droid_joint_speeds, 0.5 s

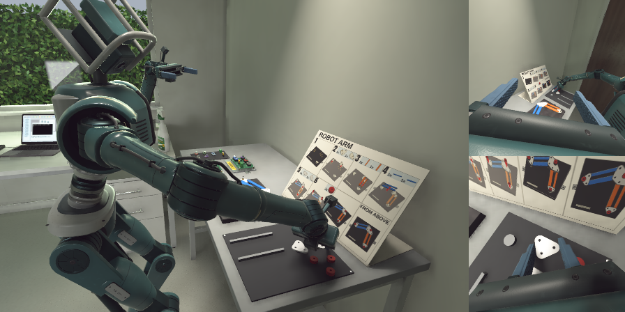R joints 83 58 -111 73 -55 31 -47, 596 -346 21, 49 40 -77, 64 -77 0, 44. L joints 5 58 56 132 -56 71 -14, 305 278 453, 59 -81 -7, -81 -58 -12, 110. Torso joints 372. Base. Camera 170 -864 523, 28 89 -36, 96 -29 2

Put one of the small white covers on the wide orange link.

[0.26, 0.08, -0.16, 0.23, -0.14, 0.01, 0.24, 0.69, -0.01, -0.01, 0.00, 0.01, 0.00, 0.01, 0.00, 0.00, 0.003, 0.000, 0.000, 0.000]
